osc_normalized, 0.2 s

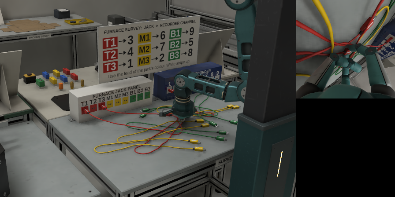R 323 8 7, 48 -51 -72, 49 -52 69, 26, tips 0 30 106, 16 9 151, -13 7 149. Base. Camera -836 1017 730, 76 -53 -39, -57 -82 3

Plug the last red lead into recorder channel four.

[-0.001, -0.001, 0.027, 0.000, 0.000, 0.000, 0.86, 0.000, 0.000, 0.000, 0.000, 0.000, 0.000, 0.000, 0.000, 0.000, 0.000, 0.000, 0.000]
